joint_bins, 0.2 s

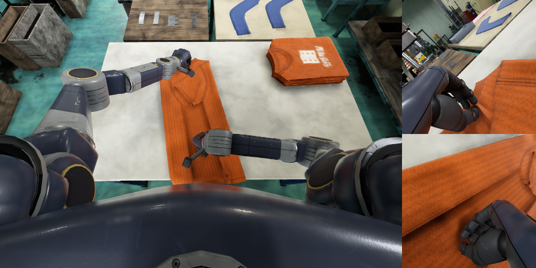R joints 43 36 -119 116 16 -83 50, 249 -11 818, -24 -17 -96, 78 55 -30, 4, tips 15 37 124, 21 56 125, 4 57 125, -12 57 122, -28 59 109. L joints 14 65 -108 39 -3 -8 94, 725 71 819, 37 -13 -92, -86 33 -39, 5, tips 15 -37 124, 21 -57 126, 4 -57 125, -13 -57 122, -28 -59 109. Torso joints 618. Base. Head 0 69. Camera 88 0 1453, 36 0 -93, 0 -100 0

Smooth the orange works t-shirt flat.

122 121 134 125 124 122 132 20 128 128 128 128 128 128 128 128 128 128 128 128 128 128 128 120 125 136 119 123 136 125 21 128 128 128 128 128 128 128 128 128 128 128 128 128 128 128 128 128 128 128 128 128
